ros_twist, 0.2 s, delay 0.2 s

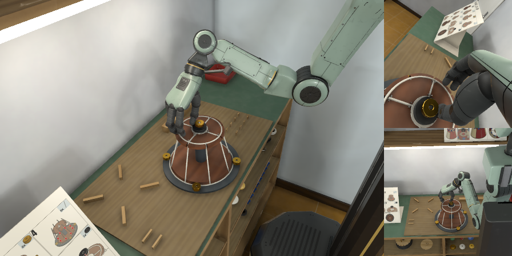R 511 246 202, 0 -1 -100, 18 98 -1, 41, tips 18 30 147, 31 90 150, 8 91 149, -13 49 79. Base. Camera 105 840 779, 42 -65 -63, -86 -51 -5

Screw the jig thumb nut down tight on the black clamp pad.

twist: {linear: {x: -0.054, y: -0.048, z: 0.006}, angular: {x: 0.05, y: 0.01, z: 0.00}}
gripper: {position: 0.053}
thumb: {thumb_x: 0.010, thumb_y: -0.006, thumb_z: 0.004}
index: {index_x: 0.000, index_y: 0.000, index_z: 0.000}
middle: {middle_x: 0.000, middle_y: 0.000, middle_z: 0.000}
ring: {ring_x: 0.000, ring_y: 0.000, ring_z: 0.000}
cmd_vel: {linear: {x: 0.000, y: 0.000}, angular: {z: 0.00}}
